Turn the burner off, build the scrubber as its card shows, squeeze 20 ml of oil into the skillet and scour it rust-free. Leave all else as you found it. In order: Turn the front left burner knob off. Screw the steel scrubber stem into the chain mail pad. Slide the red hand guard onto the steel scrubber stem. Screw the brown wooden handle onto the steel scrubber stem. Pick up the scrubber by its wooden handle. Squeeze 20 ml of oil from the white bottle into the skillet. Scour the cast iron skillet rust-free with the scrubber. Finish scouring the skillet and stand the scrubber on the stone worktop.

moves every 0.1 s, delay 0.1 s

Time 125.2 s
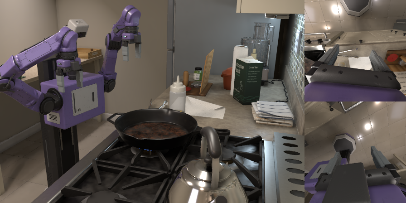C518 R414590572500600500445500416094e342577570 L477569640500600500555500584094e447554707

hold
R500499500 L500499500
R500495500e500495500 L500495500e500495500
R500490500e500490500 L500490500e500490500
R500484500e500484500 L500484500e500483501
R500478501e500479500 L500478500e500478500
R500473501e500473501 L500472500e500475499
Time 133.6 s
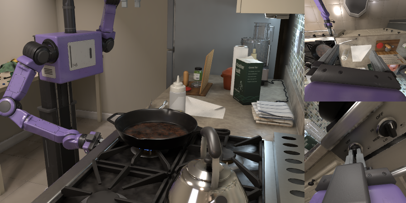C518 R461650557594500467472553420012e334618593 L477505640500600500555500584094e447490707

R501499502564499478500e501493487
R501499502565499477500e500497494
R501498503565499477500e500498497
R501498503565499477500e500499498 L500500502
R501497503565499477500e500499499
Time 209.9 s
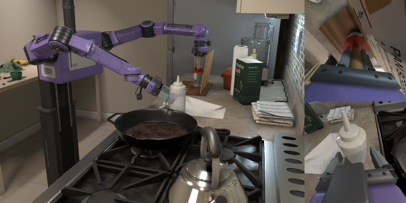C518 R529604583586548486484500401088e409536573 L575595717500600500550500413030e497539747

R517510498
hold
hold
hold
hold
hold
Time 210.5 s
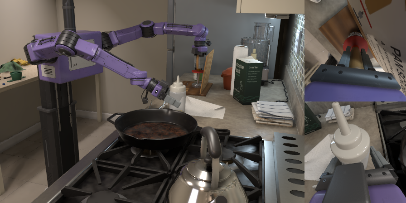C518 R535607582587548486484500401088e415541577 L575595717500600500550500413030e497539747

hold
R502501501
hold
hold
R501500500
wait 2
R501500500500500501497
hold
R501500501500500500497
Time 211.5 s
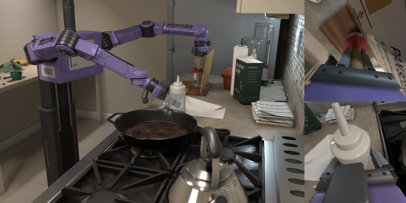C518 R535607582586548486484500401085e415541577 L575595717500600500550500413030e497539747

R500501501
R500501501500500500497
hold
R501500500499500500497
hold
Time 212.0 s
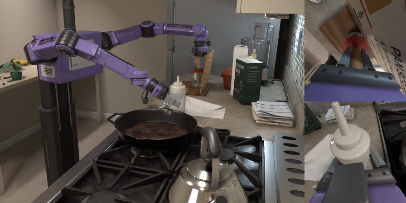C518 R535608582586548486484500401079e415541577 L575595717500600500550500413030e497539747

R501500500500500500497
hold
R501500500500500500497
R501500501500500500497
R501500501500500500497
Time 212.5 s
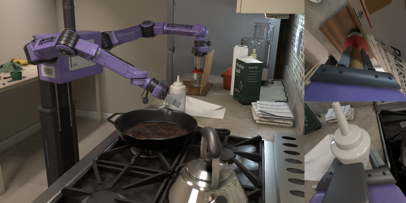C518 R535607582586548486484500401076e415541577 L575595717500600500550500413030e497539747

R500500501500500500497
R500500501500500500497
R500500501500500500497
R501497500
R501483500e496488501
